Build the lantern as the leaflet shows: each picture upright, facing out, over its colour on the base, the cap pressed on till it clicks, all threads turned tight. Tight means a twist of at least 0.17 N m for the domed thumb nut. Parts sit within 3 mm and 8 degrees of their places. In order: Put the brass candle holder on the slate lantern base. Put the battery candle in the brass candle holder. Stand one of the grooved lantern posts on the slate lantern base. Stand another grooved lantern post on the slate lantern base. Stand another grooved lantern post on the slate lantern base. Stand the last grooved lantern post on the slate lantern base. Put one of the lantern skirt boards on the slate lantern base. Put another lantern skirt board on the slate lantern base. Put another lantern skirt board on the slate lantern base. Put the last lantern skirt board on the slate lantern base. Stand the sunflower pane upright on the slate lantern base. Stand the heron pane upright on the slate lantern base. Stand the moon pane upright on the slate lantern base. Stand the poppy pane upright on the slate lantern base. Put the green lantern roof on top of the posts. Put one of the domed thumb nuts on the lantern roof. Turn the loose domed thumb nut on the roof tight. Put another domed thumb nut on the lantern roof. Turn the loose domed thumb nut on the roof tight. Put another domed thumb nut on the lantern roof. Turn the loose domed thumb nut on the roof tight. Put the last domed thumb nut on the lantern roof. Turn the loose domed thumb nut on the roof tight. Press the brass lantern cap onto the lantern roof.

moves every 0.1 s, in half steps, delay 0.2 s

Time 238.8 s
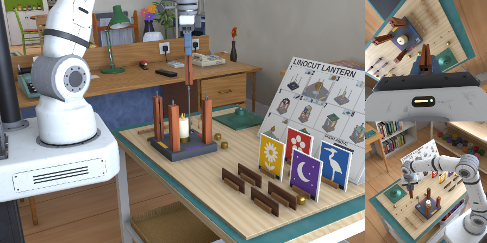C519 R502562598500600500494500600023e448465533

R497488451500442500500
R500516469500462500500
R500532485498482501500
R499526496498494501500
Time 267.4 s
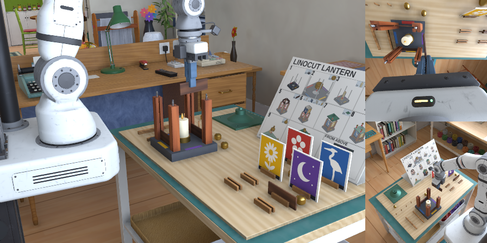C519 R502579549500600499555499416003e442459514

R499530502
R500512500
hold
hold
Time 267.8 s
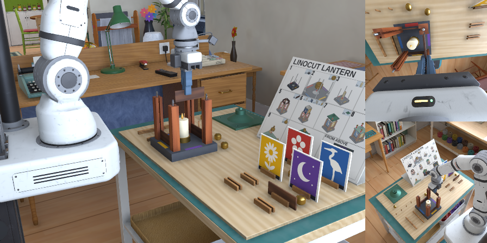C519 R500586554499600500547500412003e446461519

R502508499499500498500
R502518499
R500526500
R500534500
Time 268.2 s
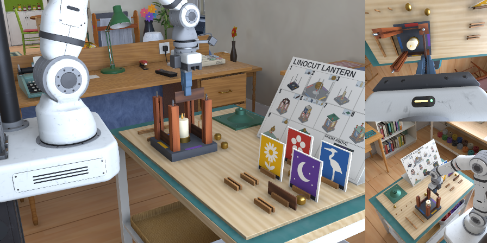C519 R500588554500600499547500412003e447461519

R500552500
R500570500
R500586500
R500592500
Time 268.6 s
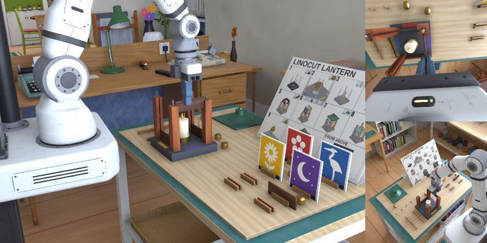C519 R500596554500600499547500412003e452463523

R500592500
R500584500
R500564500
R499544498
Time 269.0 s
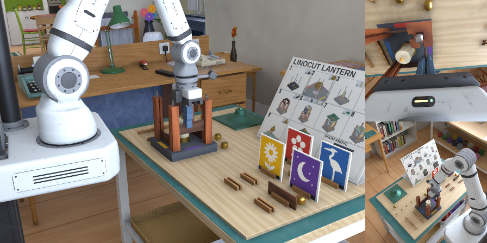C519 R500615554500600499547500412003e466471532

R499528498
R500518500
hold
R500502500
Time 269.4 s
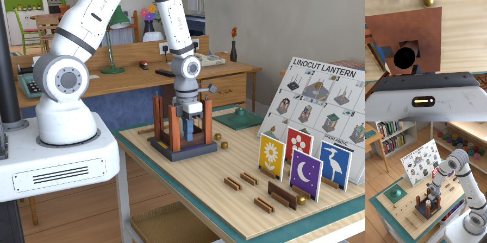C519 R500624554500600500547500412003e474477537

hold
hold
R500500500500500500512
hold
hold
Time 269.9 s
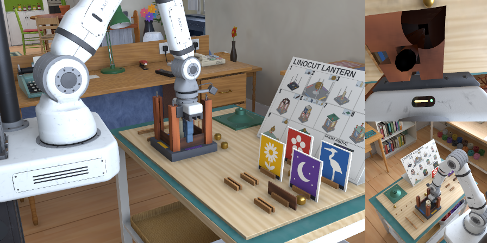C519 R500625554500600500547500412003e475478537

hold
hold
hold
hold
